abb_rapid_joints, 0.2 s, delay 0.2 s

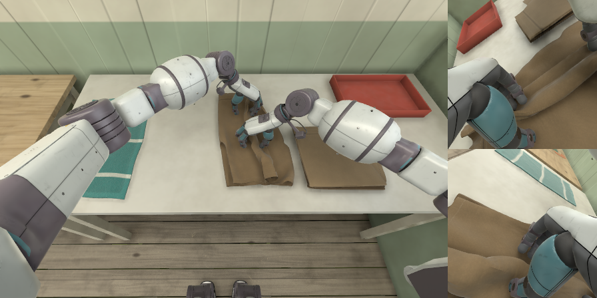R joints 51 46 -58 101 83 -58 -47, 579 -117 30, 1 3 -100, 10 99 3, 48, tips 22 24 153, 30 92 154, 6 92 154. L joints 71 15 -71 63 85 -60 -51, 749 -92 29, 0 4 -100, -4 100 4, 47, tips 22 -24 153, 30 -92 154, 6 -92 154. Torso joints 543. Base. Head 0 58. Camera 131 0 707, 53 0 -85, 0 -100 0
T_ROB_R: MoveAbsJ [50.5,46.1,-57.7,101.0,82.8,-58.1,-47.0], vmax, fine, tool0;
T_ROB_R: g_MoveTo 48.4;
T_ROB_R: Set_thumb [21.7,23.6,153.1];
T_ROB_R: Set_index [30.1,92.4,154.5];
T_ROB_R: Set_middle [5.9,92.4,154.3];
T_ROB_L: MoveAbsJ [71.0,14.6,-71.0,62.7,84.7,-60.5,-51.4], vmax, fine, tool0;
T_ROB_L: g_MoveTo 47.3;
T_ROB_L: Set_thumb [21.5,-24.2,153.1];
T_ROB_L: Set_index [29.9,-91.7,154.4];
T_ROB_L: Set_middle [5.9,-92.0,154.4];
Set_torso [543.0];
Set_base [0.0,0.0,0.0];
Set_head [-0.1,57.9];

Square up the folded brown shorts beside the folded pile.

T_ROB_R: MoveAbsJ [50.4,46.4,-57.5,100.9,83.1,-58.1,-47.5], vmax, fine, tool0;
T_ROB_R: g_MoveTo 35.4;
T_ROB_R: Set_thumb [21.4,28.9,153.0];
T_ROB_R: Set_index [30.0,84.5,154.5];
T_ROB_R: Set_middle [5.9,84.5,154.3];
T_ROB_L: MoveAbsJ [71.1,14.1,-71.0,62.2,84.6,-60.4,-51.3], vmax, fine, tool0;
T_ROB_L: g_MoveTo 37.7;
T_ROB_L: Set_thumb [21.4,-29.3,153.7];
T_ROB_L: Set_index [29.9,-86.6,154.9];
T_ROB_L: Set_middle [5.9,-87.7,154.6];
Set_base [-0.2,0.0,0.0];
Set_head [-0.1,57.8];
